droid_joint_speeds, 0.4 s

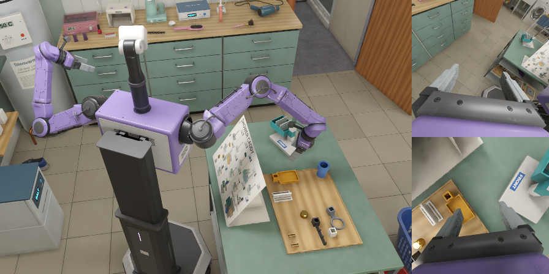R joints 118 26 -49 80 72 -84 31, 376 -576 117, -1 36 -93, 100 6 1, 82. L joints 146 126 87 121 74 124 -63, 316 452 419, 61 -50 -62, -57 -82 10, 94. Torso joints 832. Base. Camera -881 -658 1419, 65 28 -70, 36 -93 -3

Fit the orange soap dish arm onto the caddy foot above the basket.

[0.00, -0.16, -0.09, 0.48, -0.08, 0.55, -1.06, 0.12, 0.00, 0.00, 0.00, 0.01, 0.00, 0.00, 0.00, 0.00, 0.000, 0.000, 0.000, 0.000]
